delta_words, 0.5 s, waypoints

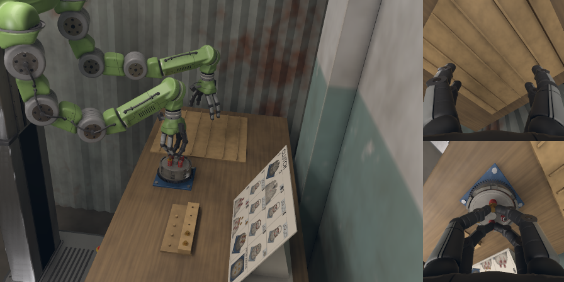R -74 872 1360, 7 100 -6, 71 0 70, 5, tips 18 -11 147, 18 11 147, -18 6 145, -18 -5 146. L 35 853 1700, 0 100 0, -64 0 77, 126, tips 18 76 146, 18 -76 146, -18 -71 147, -18 72 147. Base. Camera 975, 4 51 86, 100 -8 0

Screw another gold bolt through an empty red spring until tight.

R right 3 away 4 ccw 18 open 3t500498500i500501500m500502500r500498500 L near 1 tipaway 0t500500500i500499499m500500500r500500500 B500500500
